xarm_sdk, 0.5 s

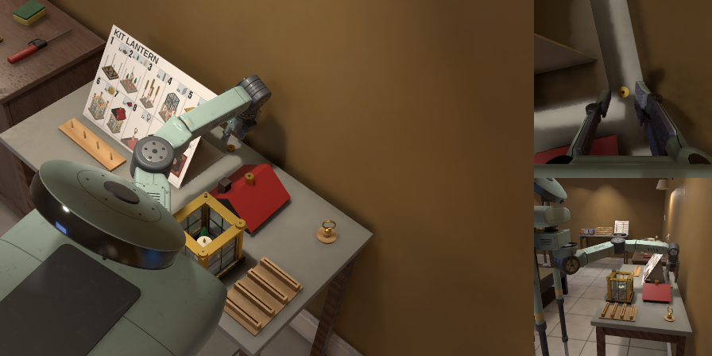R 889 257 72, 12 32 -94, 93 -36 0, 38. Base. Camera -302 -489 1504, 58 30 -75, 54 -84 8
arm.set_servo_cartesian([889.0, 257.1, 71.8, 179.9, -19.7, 69.2])
arm.set_gripper_position(271)
base.move(0.0, 0.0, 0.0)

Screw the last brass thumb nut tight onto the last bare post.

arm.set_servo_cartesian([889.9, 258.9, 53.4, 179.8, -19.8, 69.1])
arm.set_gripper_position(243)
base.move(-0.1, 0.1, 0.0)
